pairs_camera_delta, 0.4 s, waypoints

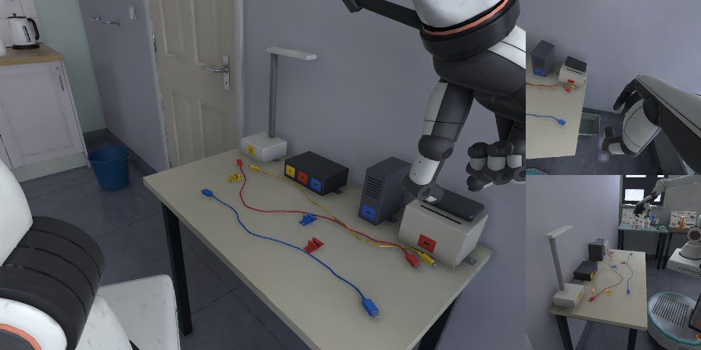R 228 24 389, -2 87 48, 96 -13 26, 27, tips 22 29 160, 24 94 156, 9 62 106, -14 57 94, -30 55 85. Base. Camera 530, 2 -88 -48

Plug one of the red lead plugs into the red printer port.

position x=+1 y=-1 z=+3 rotation rx=-0.4 ry=+0.0 rz=+0.1 grip=-6 thumb thumb_x=+1 thumb_y=+7 thumb_z=-3 index index_x=+1 index_y=-5 index_z=-1 middle middle_x=+0 middle_y=+0 middle_z=-1 ring ring_x=+0 ring_y=+1 ring_z=-1 little little_x=+0 little_y=+0 little_z=-1 | base forward=+48 left=+86 turn_left=+0.0
